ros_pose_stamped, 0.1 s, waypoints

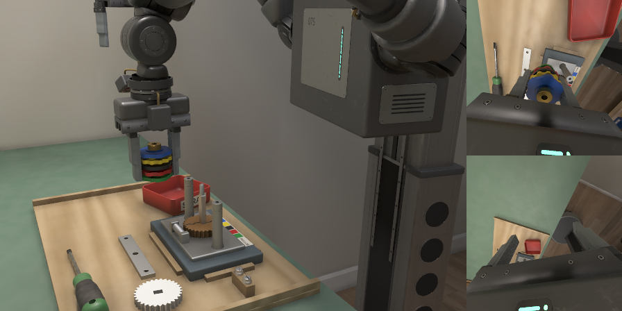R 530 -241 1168, 0 0 -100, -71 -70 0, 110. L 512 172 985, -1 0 -100, -98 -20 1, 52. Camera 589 906 1239, -26 -92 -30, -96 27 0
right_pose: {position: {x: 0.5300, y: -0.2409, z: 1.1680}, orientation: {x: -0.922, y: 0.386, z: 0.001, w: 0.002}}
right_gripper: {position: 0.1100}
left_pose: {position: {x: 0.5117, y: 0.1724, z: 0.9852}, orientation: {x: 0.773, y: -0.634, z: -0.004, w: 0.004}}
left_gripper: {position: 0.0518}

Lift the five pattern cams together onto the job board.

right_pose: {position: {x: 0.5295, y: -0.2396, z: 1.1685}, orientation: {x: -0.923, y: 0.386, z: 0.001, w: 0.002}}
left_pose: {position: {x: 0.5489, y: 0.1496, z: 0.9520}, orientation: {x: 0.774, y: -0.633, z: 0.001, w: 0.002}}
left_gripper: {position: 0.0419}
